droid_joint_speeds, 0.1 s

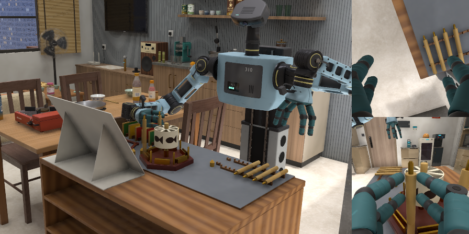R joints 11 39 -7 92 128 -78 7, 466 -171 153, 10 100 -1, 100 -10 1, 17, tips 19 -16 131, 19 17 131, -19 17 131, -19 -16 131. L joints 83 88 -62 112 97 -99 94, 413 399 239, 16 -7 -98, -36 -93 0, 107, tips 19 61 131, 19 -61 131, -19 -61 131, -19 61 131. Torso joints 694. Base. Camera 1582 962 590, -71 -66 -25, -68 73 2

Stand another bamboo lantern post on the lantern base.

[-0.05, 0.11, 0.13, 0.00, 0.11, -0.11, 0.02, 0.80, 0.000, 0.000, 0.000, 0.000, 0.000, 0.000, 0.000, 0.000, 0.000, 0.000, 0.000, 0.000, 0.00, 0.00, 0.00, 0.00, 0.00, 0.00, 0.00, 0.05, 0.000, 0.000, 0.000, 0.000, 0.000, 0.000, 0.000, 0.000, 0.000, 0.000, 0.000, 0.000, 0.000, 0.000, 0.000, 0.00]
